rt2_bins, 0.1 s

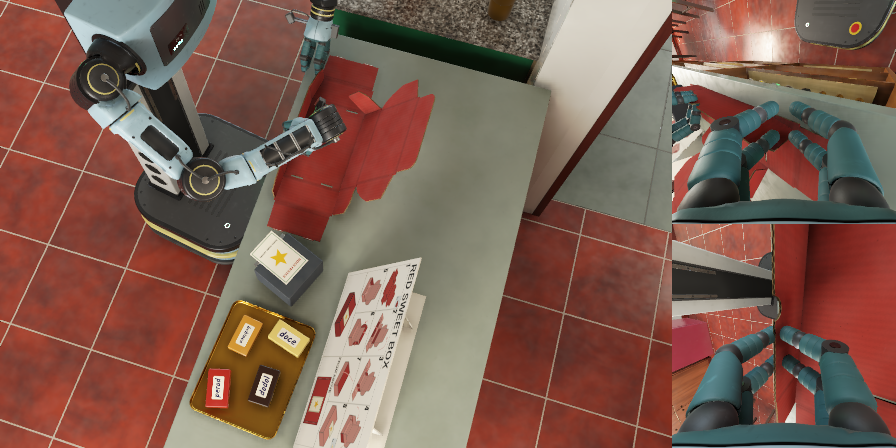R 364 -15 59, -48 3 -88, 87 17 -47, 0, tips 18 -10 131, 19 3 129, -19 4 129, -19 -8 131. L 305 208 40, 9 -59 -80, -13 79 -60, 10, tips 19 13 131, 19 -13 131, -19 -13 131, -19 13 131. Base. Camera 834 -701 1685, -16 31 -94, 89 45 0

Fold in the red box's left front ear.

0 128 128 128 128 128 128 254 128 128 128 128 128 128 128 128 128 128 128 128 138 125 127 128 128 128 232 128 128 128 128 128 128 128 128 128 128 128 128 128 128 128
